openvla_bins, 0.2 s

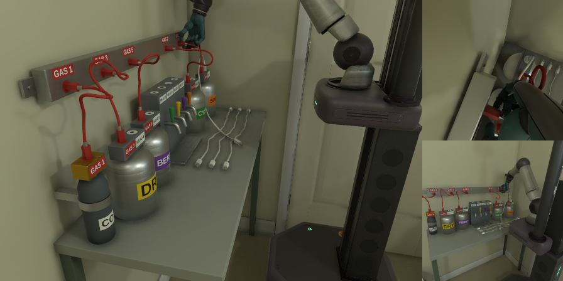R -118 -383 1258, -52 80 -30, 15 43 89, 14, tips 17 26 107, 17 68 108, 6 43 74, -10 40 68, -22 39 59. Base. Camera 508, 0 -91 -41

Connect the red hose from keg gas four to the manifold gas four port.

131 120 130 128 128 128 40 128 128 128 128 128 128 128 128 128 128 128 128 128 128 128 128 128 128
